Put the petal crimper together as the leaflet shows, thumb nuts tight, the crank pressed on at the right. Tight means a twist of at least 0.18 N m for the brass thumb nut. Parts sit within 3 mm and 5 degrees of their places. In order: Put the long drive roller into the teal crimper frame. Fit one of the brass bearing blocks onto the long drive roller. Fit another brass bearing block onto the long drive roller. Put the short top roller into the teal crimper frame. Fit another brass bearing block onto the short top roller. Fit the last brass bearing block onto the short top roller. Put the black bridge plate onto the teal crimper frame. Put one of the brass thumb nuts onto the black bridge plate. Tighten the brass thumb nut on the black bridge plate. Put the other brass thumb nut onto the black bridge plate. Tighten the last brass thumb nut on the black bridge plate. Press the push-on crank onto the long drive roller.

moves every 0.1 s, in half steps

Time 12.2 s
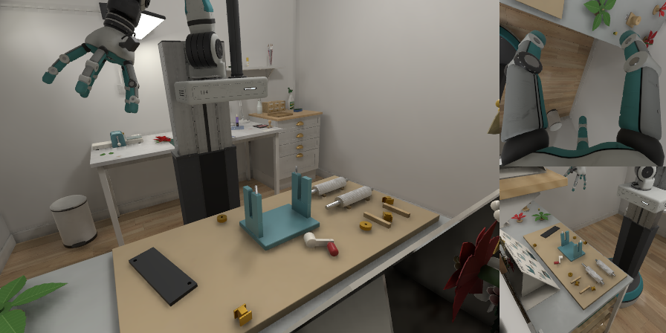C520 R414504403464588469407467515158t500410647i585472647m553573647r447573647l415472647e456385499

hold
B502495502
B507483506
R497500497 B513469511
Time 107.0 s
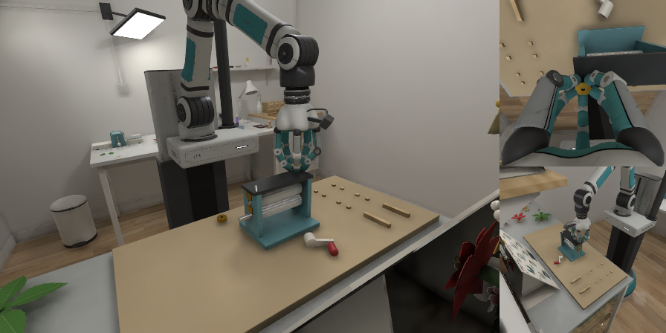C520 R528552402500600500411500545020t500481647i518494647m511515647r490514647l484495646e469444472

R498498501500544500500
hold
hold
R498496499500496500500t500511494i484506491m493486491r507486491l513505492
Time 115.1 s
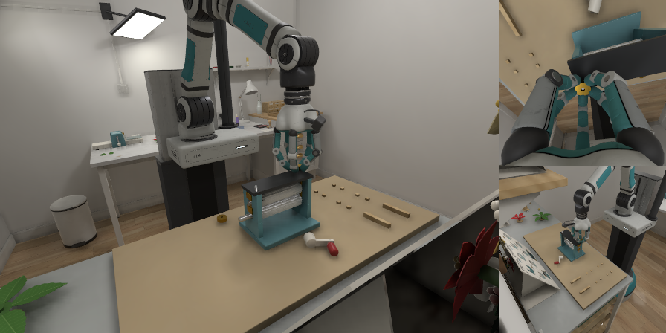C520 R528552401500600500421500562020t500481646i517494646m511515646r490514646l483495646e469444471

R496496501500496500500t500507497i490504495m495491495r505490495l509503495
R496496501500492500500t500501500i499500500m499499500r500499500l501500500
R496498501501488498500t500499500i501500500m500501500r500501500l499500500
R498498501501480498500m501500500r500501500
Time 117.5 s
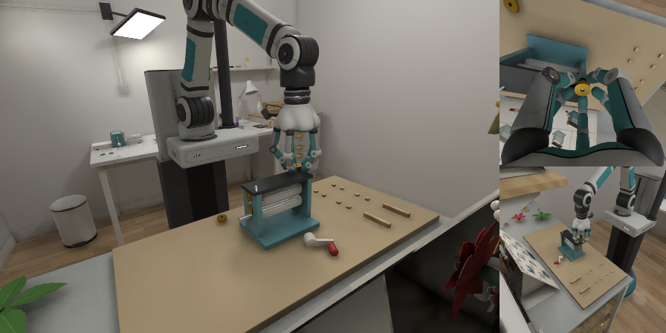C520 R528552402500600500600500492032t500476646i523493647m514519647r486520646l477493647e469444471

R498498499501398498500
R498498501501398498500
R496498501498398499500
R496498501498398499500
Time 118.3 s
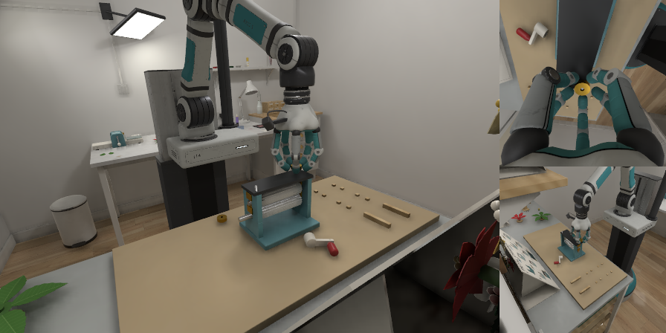C520 R528552402500600500509500600032t500476646i523493647m514519647r486520646l477493647e469444471

R498498499500398500500
R496498499500418500500
R496498501500458500500
hold
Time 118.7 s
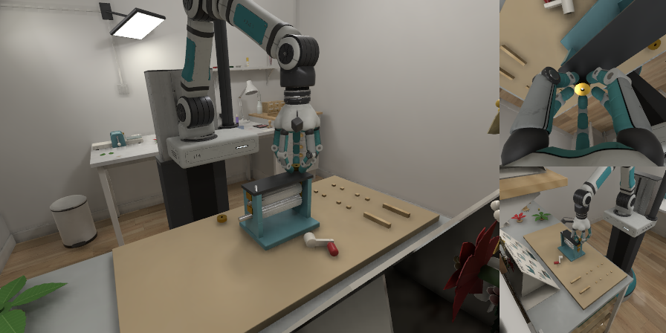C520 R528552401500600500456500590032t500476646i523493647m514519647r486520646l477493647e469444471

hold
hold
R498498499501502498500t500503500i497501500m498497500r502498500l503501500
R500498500501506498500t500505500i495502500m497496500r503496500l505501500
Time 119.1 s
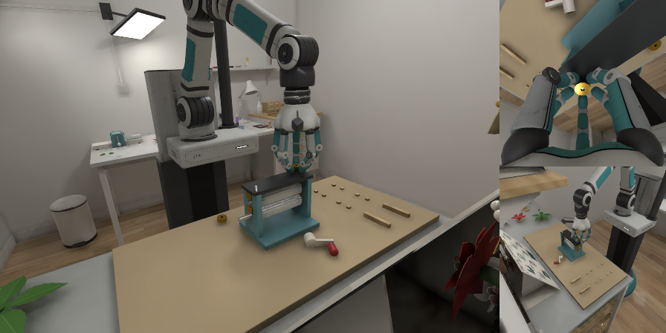C520 R528552401500600500455500589029t500478647i522493647m513518647r486519647l478493647e469444471

R498498499498512499500m497496500
R498498501498520499500t500505500i495502500m497495500r503496500l505502500
R498498501500552500500t500505500i500500499m500500499r503496500l503501500
R498498501502588501500t500500499i500500499r503496500l500500499
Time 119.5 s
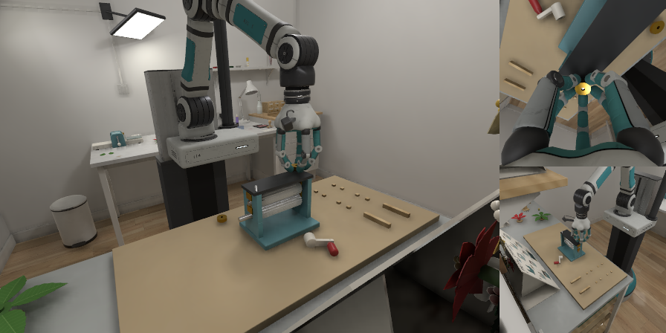C520 R528551401500600500484500599023t500481648i519494647m513516648r489516647l481494648e469444471

R498500501500602500500t500503498i494502497m495495497r502496498l505501497
R496500501500604500500t500508495i487505494m490488494r505491494l512503494
R496498501500604500500t500514493i481507490m487483490r509486490l518505491
R498498501500602500500t500515492i481507489m488483489r510485489l519506489
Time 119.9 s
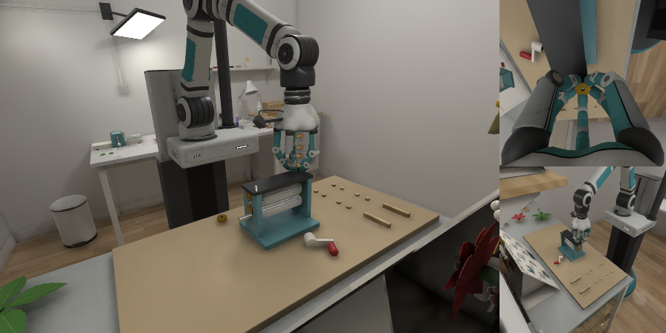C520 R528552401500600500558500582020t500482646i517495646m511515647r490514646l483494647e469444471

R498498501500602500500t500514493i482506490
R498498501500602500500r510486490l517507490
R498498501500604500500i482505490
R498498501500604500500l517508490
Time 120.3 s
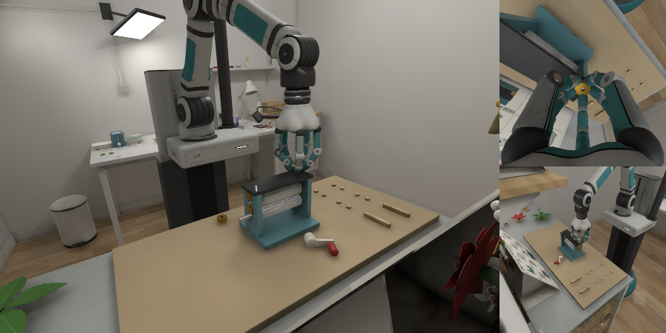C520 R528552401500600500598500517020t500482647i517494646m511515647r490514646l483494646e469444471

R498498501501602498500
R498498501501602498500
R498498501500602500500
R498498501500602500500
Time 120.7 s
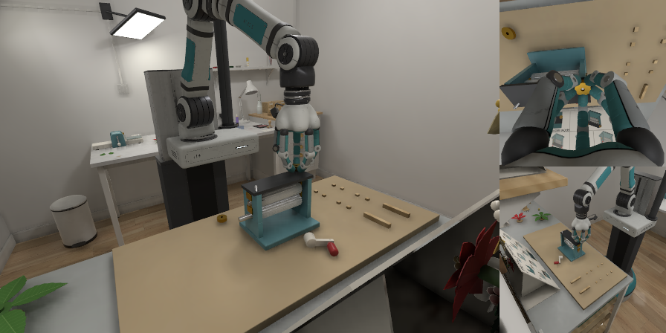C520 R528552401500600500583500444020t500482647i517494646m511515647r490514646l483494646e469444471

R498498501500604500500
R498498501500604500500
R498498501500602500500
R498498501500602500500
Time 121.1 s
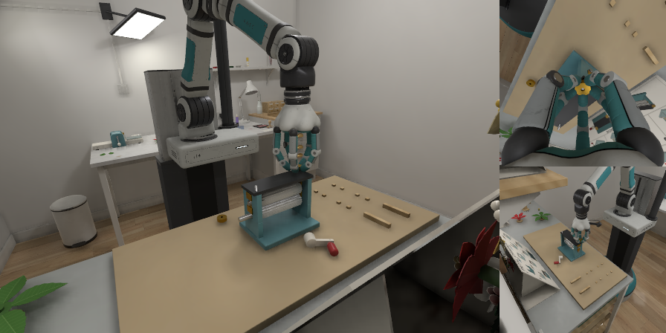C520 R528552401500600500529500404020t500482646i517494646m511515647r490514646l483494646e469444471

R498498501500604500500
R498498501500604500500
R498498501501602498500
R498498501501602498500
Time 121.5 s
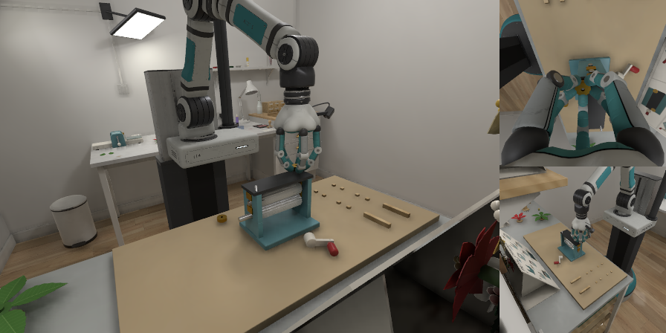C520 R528552401500600500454500411020t500482646i517495646m511515647r490515646l483494646e469444471

R499498502500602500500
R499498502500602500500
R498498501500604500500
R498498501500604500500
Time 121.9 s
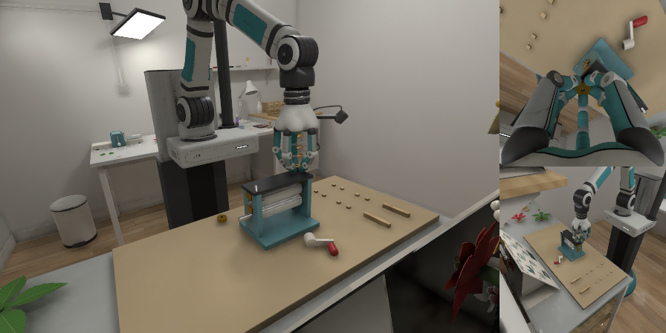C520 R528552401500600500402500479020t500482646i517495646m512515647r490515646l483495646e469444471

R498498501500602500500
R498498501500602500500
R498498501500602500500
R498498501500584500500
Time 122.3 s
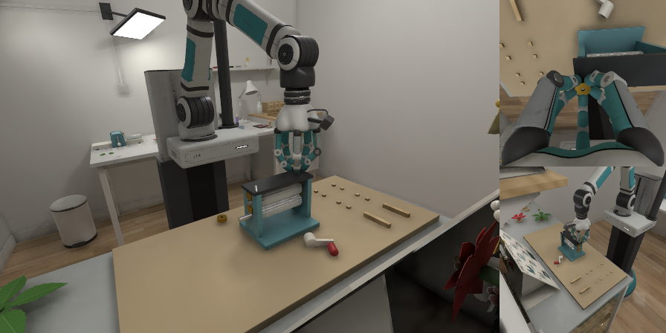C520 R528552401500600500411500545020t500482646i517495646m512515647r490515646l483495646e469444471

R498498501500544500500
hold
Ri482504491r510485489l517506490
hold
R498498501500498500500t500508496i490503495m493490494r506491494l510504495
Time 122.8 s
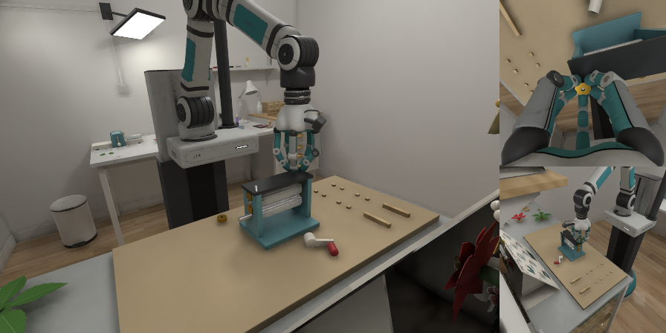C520 R528552401500600500421500561020t500482647i517494647m512515647r490514646l483494646e469444471

R498498501500496500500t500501500i499501500m499499500r500499500l501501500
R498498501501492498500t500499500i500500499m500501500r500501500l499500500
R496498501501488498500i500500499r500501500
R496500501500468500500t500499499i500499499m500500499r500501499l499500499
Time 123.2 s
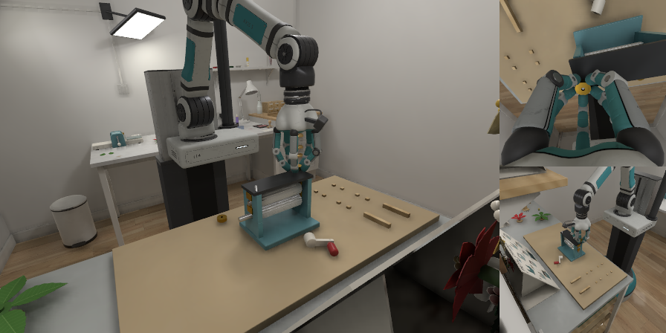C520 R528552401500600500418500557023t500480647i519494647m512516648r489516647l482494647e469444471

R498500501500430500500i501499499m501500499r499501499
R498498501500404500500t500496500i504498500m503503500r497504500l496500500
R498498499500398500500t500496500m504504500r497504500l496499500
R498498499500398500500t500496500m502503500l497499500
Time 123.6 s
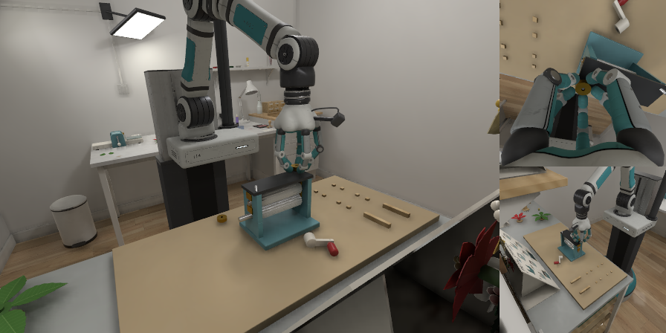C520 R528552402500600500400500506028t500478647i521493647m514517647r488518646l480493646e469444471

R498498501500396500500t500499500i501500500r499501500
R496498501500396500500m499500500
R496498501501398498500
R498498499501398498500
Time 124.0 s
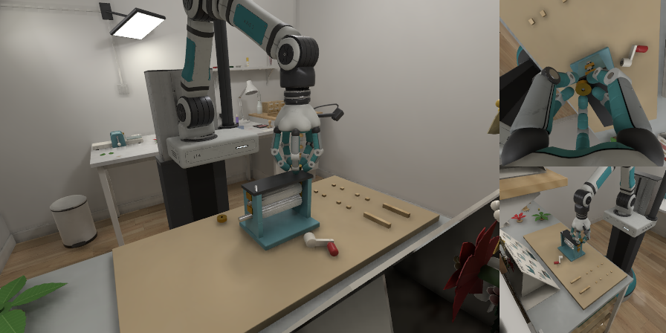C520 R528552402500600500431500427032t500476647i523493647m515520647r486520646l478493646e469444471

R498498499500398500500
R498498501500398500500
R498498501500398500500
R496498501500396500500
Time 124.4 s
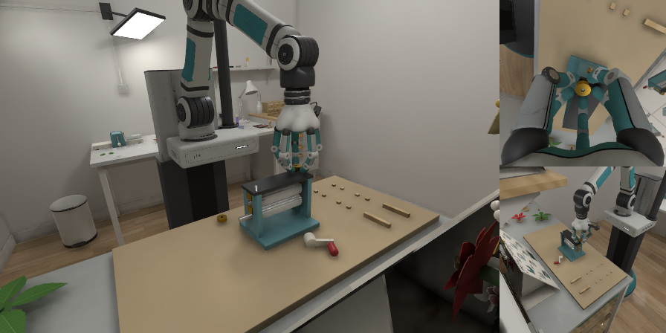C520 R528552401500600500501500400032t500476647i523493647m514519647r486520646l478493646e469444471

R496498501500396500500
R498498499500398500500
R498498499500398500500
R498498501500398500500
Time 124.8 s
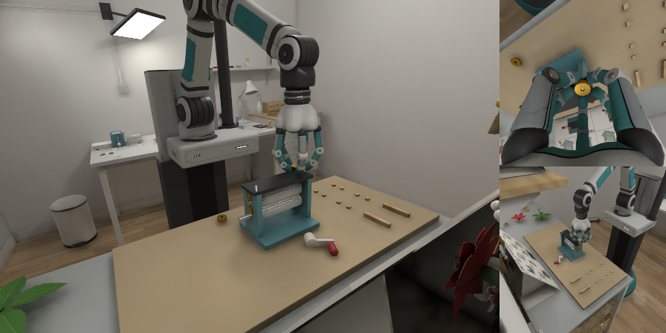C520 R528552401500600500571500430032t500476647i523493647m514519647r486520646l478493646e469444471

R498498501500398500500
R498498501500398500500
R498498501500396500500
R496498501501396498500
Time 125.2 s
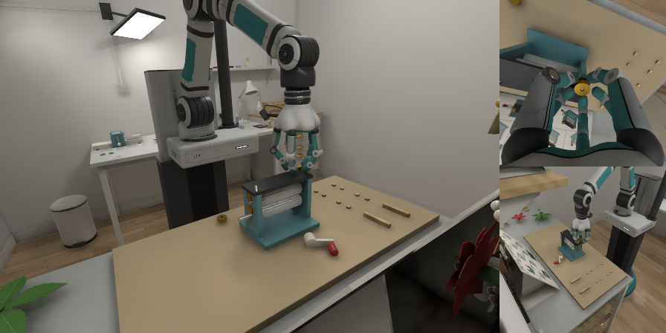C520 R528552401500600500600500500032t500476647i523493647m514519647r486520646l478493646e469444471

R496498501501398498500
R498498499500398500500
R498498499498398499500
R498498501498398499500
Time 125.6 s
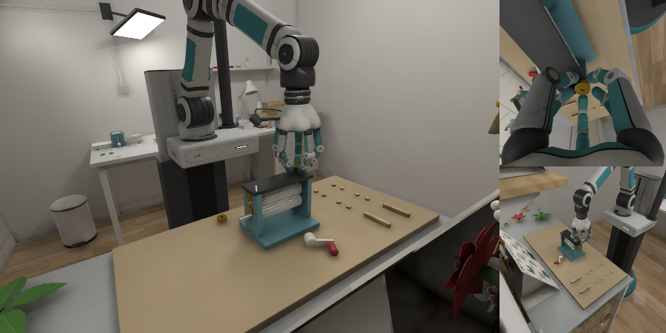C520 R528552401500600500578500563032t500476647i523493647m514519647r486520646l478493646e469444471

R496498501500398500500
R498498501500396500500
R498498501500396500500
R498498501500398500500
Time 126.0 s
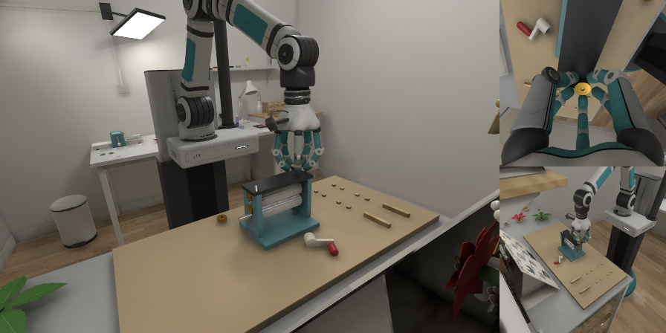C520 R528552402500600500501500600032t500476647i523493647m514519647r486520646l478493646e469444471

R498498499500400500500
R496498499500432500500
R496498501501474498500
hold
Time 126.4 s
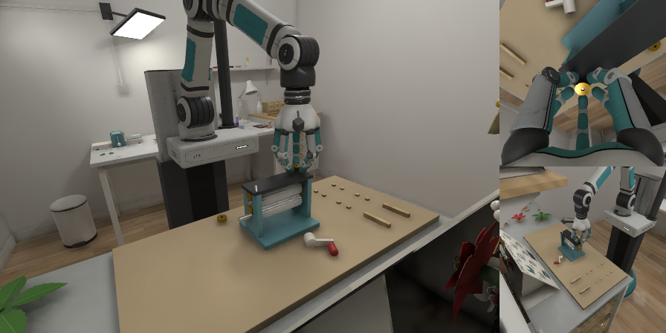C520 R528552401500600500454500589032t500476647i523493647m514519647r486520646l478493646e469444471

hold
R498498501500504500500t500501500i499500500m499499500
R498498499500506500500t500505500i495501500m497496500r502497501l504501501
R498498499498510499500t500505500m496495500
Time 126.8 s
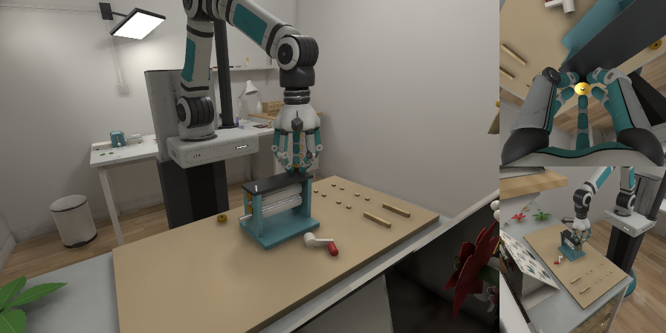C520 R528552401500600500456500590030t500477647i522493647m514518647r486520646l478493647e469444471

R498498501498520499500t500505500i495502500r502496500l505502500
R498498501500554500500t500505500i495502500m496495500r503495500l506502500
R498500501502588501500t500501499i499501499m499499499r503495499l504501499
R498500501500602500500t500500499r503495500l502500499
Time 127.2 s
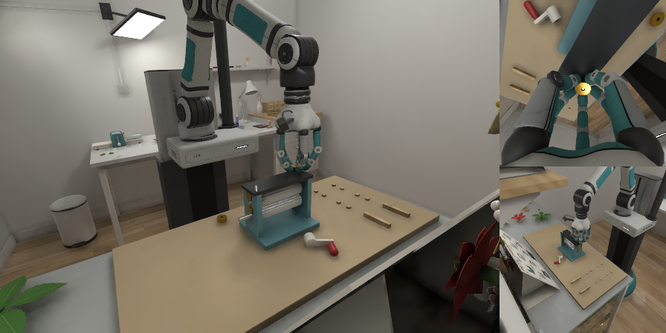C520 R528552401500600500483500599022t500481648i519494648m512515648r488516647l481494648e469444471

R498500501500604500500t500505497i493503496m494494496r503496497l507502496
R496500501500604500500t500511496i485505493m490488493r507491494l514504493
R496500501500604500500t500516493i480507489m487483489r510486489l520506489
R498498501500604500500i480506489m487483488r511485489l520506488
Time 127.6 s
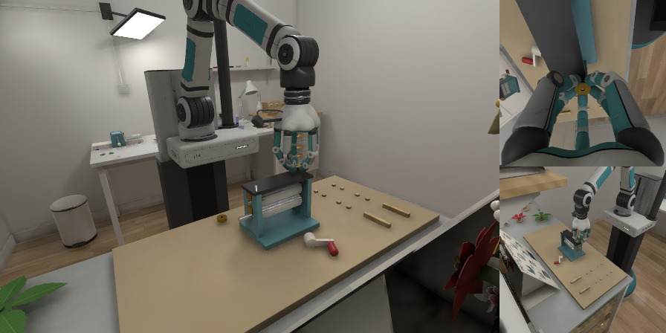C520 R528552401500600500566500576020t500482647i518495647m511514647r489514647l482495647e469444471

R498498501500604500500t500514492l520505488
R498498501500604500500l520504488
R498498501501604498500i481504489
R498498501501604498500
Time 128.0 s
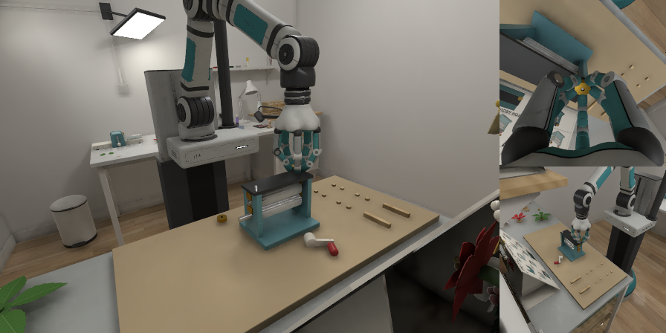C520 R528552401500600500600500507019t500482647i518495647m511514647r489514646l482496647e469444471

R498498501500602500500
R498498501500602500500
R498498501500604500500
R498498501501604498500i481504490m487484489l521503489
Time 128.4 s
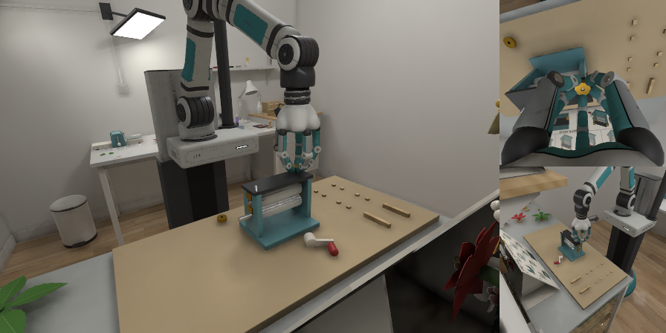C520 R528552401500600500576500435019t500482647i517495647m511514647r490514646l482496647e469444471

R498498501501604498500
R498498501500604500500
R498498501500604500500
R498498501500600500500m485485488l521502488
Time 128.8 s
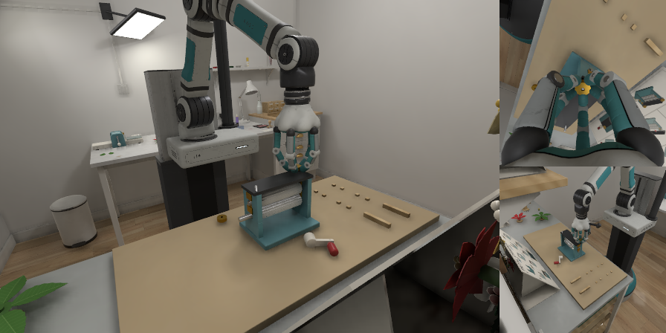C520 R528552401500600500508500400020t500482647i517493647m513513647r491515646l482496647e469444471

R499500502500584500500
R499500502500572500500i482507489m482487488r508484489l521500488
R498498501501566498500
R498498499500566500500i484509490m479489488r505481489
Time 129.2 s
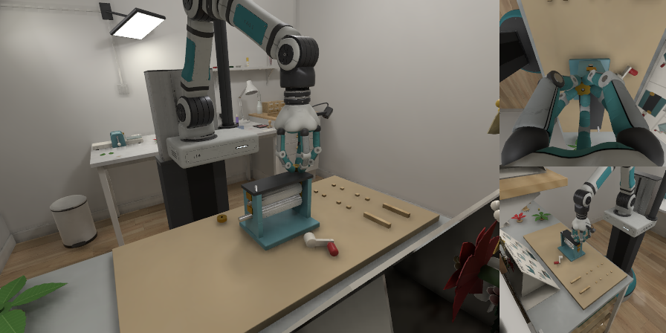C520 R528552401500600500453500412020t500482647i515491646m515511647r494517646l483496647e469444471

R496498501500566500500i486511491m479491489r504480489l521499489
R498498501500566500500i488514491m478492489r501479489l522496488
R496498501500566500500i490516492m477493489r500478489l523494488
R498498501500558500500i491517492r498477489l523492488
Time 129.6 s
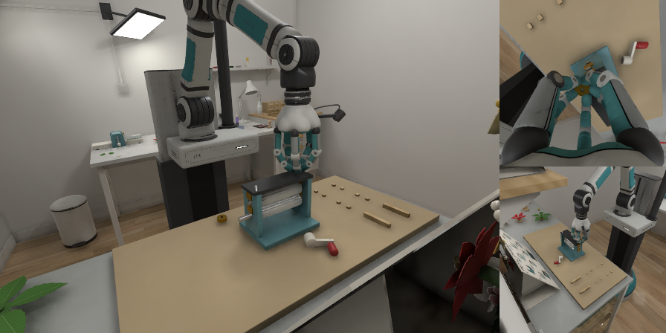C520 R528552401500600500420500439019t500483646i513489646m514511646r496518646l482499647e469444471

R497498503500534500500i491519492r497476490l524491488
hold
hold
R498498501500496500500t501513493i490515492m483490490r500479490l522495489
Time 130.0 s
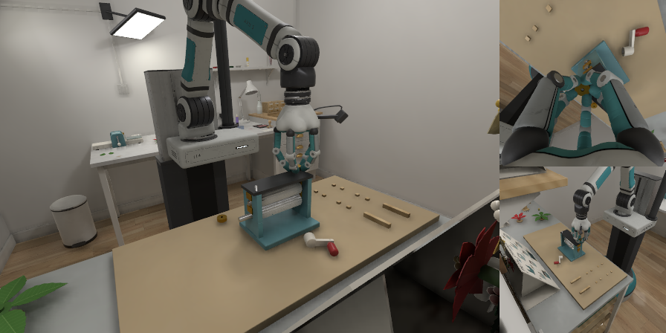C520 R528552401500600500410500456019t500483646i513489646m513512647r496518646l482498647e469444471

R498496501500492500500t500506497i495505497m493496496r502492496l510499496
Rt500499500i500499500m501500500r500501500l500501500
R498498501501500498500i501500500l499500500
Rt500499500m500501500r498500500
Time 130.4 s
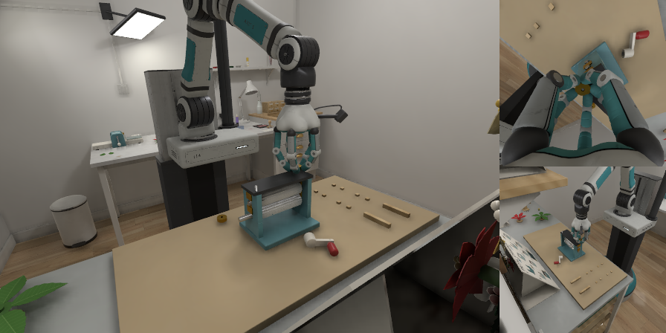C520 R528552401500600500412500452022t500481647i514488646m515512647r497520646l481499647e469444471

R496498501t500499500i501501500l499498500
Rt500498500i502500500m500502500r497500500l499498500
R498492501m500502499l498498499
R498478501t500495500i507501500m502507500r493503500l495497500
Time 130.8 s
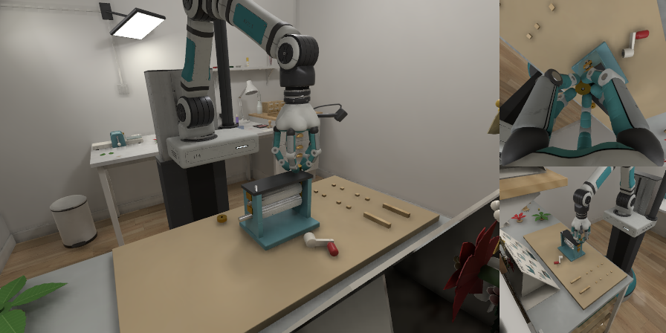C520 R528551401500600500412500453026t500479647i516487646m515514647r494521646l479497647e469444471

R486460505493490496500t500492500i511502500m503509500r490506500l493495500
R462442511480468489500t500489500i513501500m504511500r488507500l491494500
R437440519471448486500t500490500i512500501m504509500r490506501l491495500
R415458523468434489500
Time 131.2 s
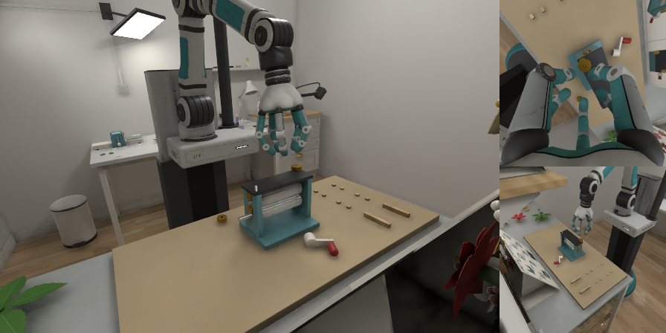C520 R519540404510598486429497430048t500467647i529489647m519525647r482527646l470491647e457439484

R408484521468428498500l496498500
R412508514469426506500i502501500m501502500
R419526510473424516500
R425540503479424524500
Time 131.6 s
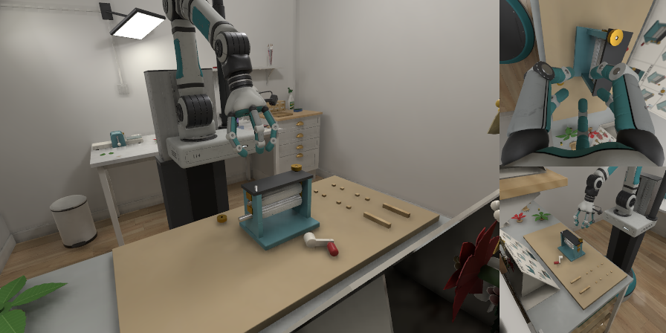C520 R500543406516595472478476405052t500466647i532490647m520528647r480528647l467490647e445438501

R431548496485422527500
R438556490492422529500
R443562487498422532500
R449570481505422530500
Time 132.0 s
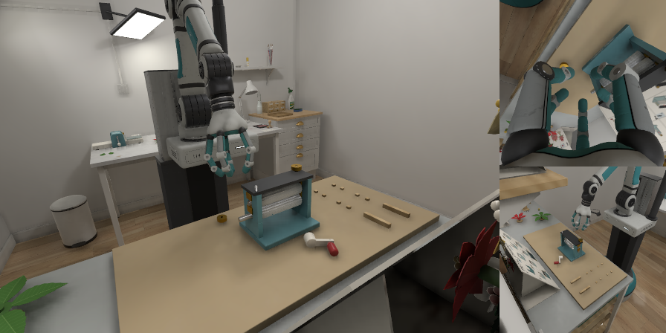C520 R487556404511597476540474412052t500466647i532490647m520528647r480528647l467490647e447438498

R455574476513422528500
R461574473518432525500
R470572473522442520500
R480558480519458513500
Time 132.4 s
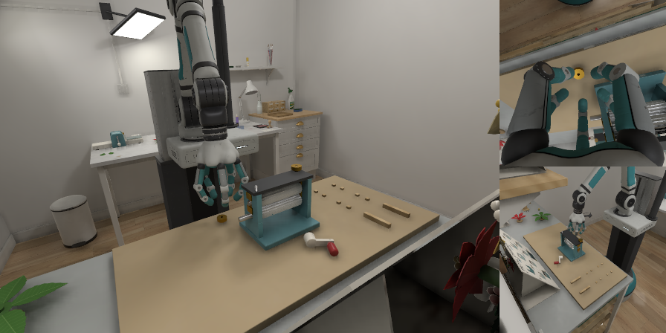C520 R480572399502600494579495439052t500466647i532490647m520528647r480528647l467490647e454440477

R487542486514474508500
R493522494507486504500
R497510497504494501500
hold
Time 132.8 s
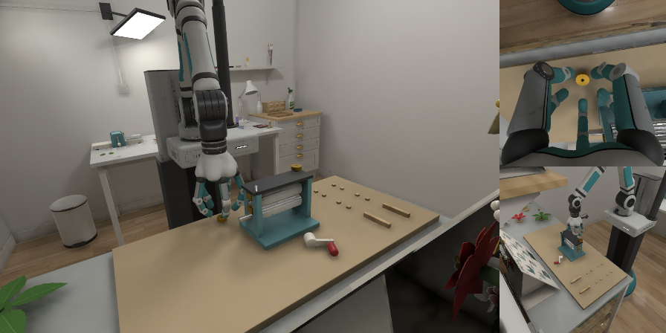C520 R478577398500600500585500447052t500466647i532490647m520528647r480528647l467490647e457443467

hold
hold
R498516501t500504500i496501500m498497500r502497500l503501500
R498532501t500506500i495501500m497496500r503496500l505501500
R498534501i495501500m497496500r503495500
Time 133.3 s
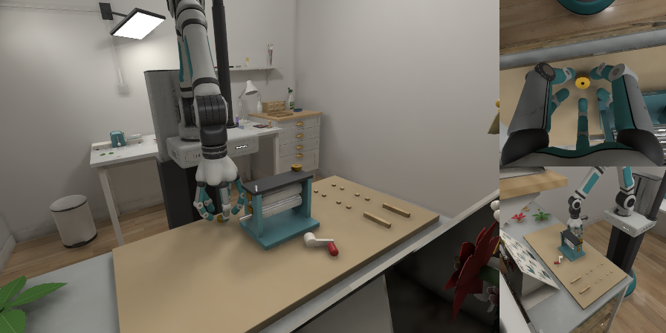C520 R478580398500600500585500447048t500469647i530490647m519526647r481526647l469490647e457444465

R498526501t500506500i495502500m497496500r503495500l505501500
R498512501t500506500i495502500m497496500r503495500l505502500
R498502501498500499500t500506500i495502500m497496500r503495500l505502500
Rt500506500i495502500m497496500r503496500l505502500
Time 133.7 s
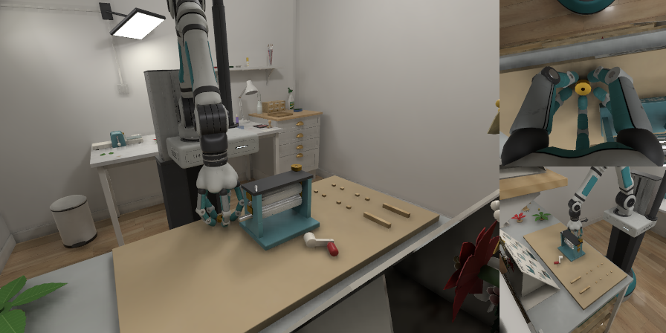C520 R478584398500600500585500447035t500476647i524492647m516521647r485521647l475492647e458445462

Rt500506500i495502500m497496500r503495500l505502500
Rt500506500i494502500m497496500r504495500l505502500
Rt500506500i494502500m496496500r504495500l505502500
Rt500506500i494502500m496495500r504495500l506502500
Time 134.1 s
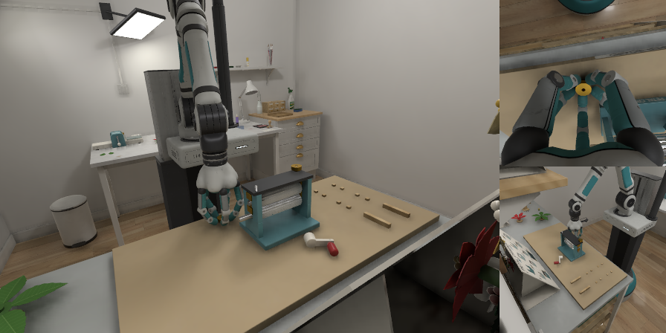C520 R478584398500600500585500447025t500481647i519494647m513518647r488516647l480494647e458445463

Rt500501499i499500499m499499499r501499499l506502499
R499502502l504501500
Rt500508496i490503495m494492495r506491495l507502496
R499500502t500513494i483505492m490486492r510486492l513504492
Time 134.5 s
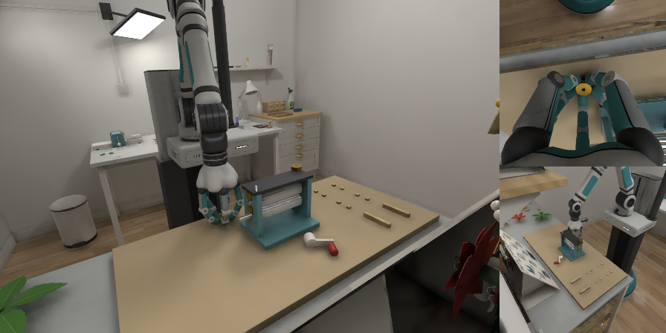C520 R478584398500600499585500447024t500482647i519494647m513518647r488516647l483494648e458445463

R499492502t500517492i479507488m487482489r513482488l518506488
R498478501498498499500
R498460501490490497500t500515492i480505488r514483488
R498446501479478494500l517507490
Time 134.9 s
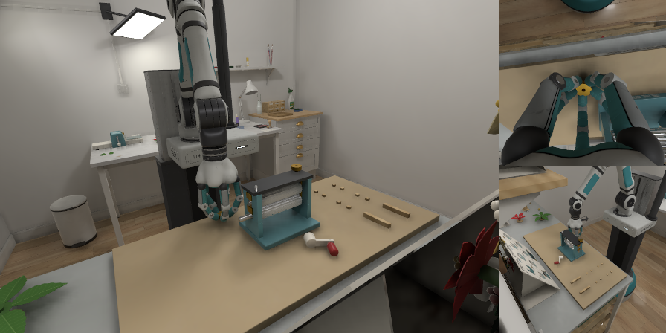C520 R478580398501600497586498450020t500484647i517496647m512516647r488515647l484494646e457443467

R500434500462456494500
R503428497451436498500
R505432495451426506500
R507438489455424515500
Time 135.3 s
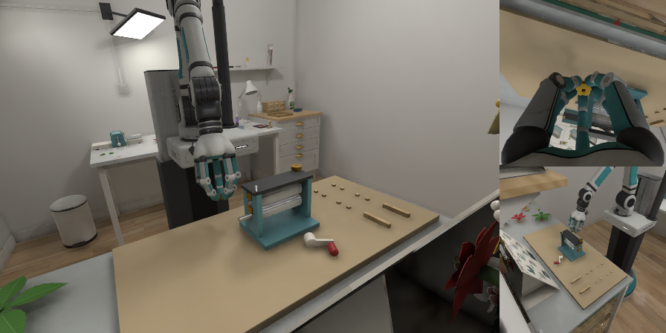C520 R479565396510594467599487494021t500484647i517496647m512516647r489515647l484495646e450438489

R513444483461422523500
R519450476468420529500
R527458470476418535500
R534464465486416540500i480503488m486484488l516508489
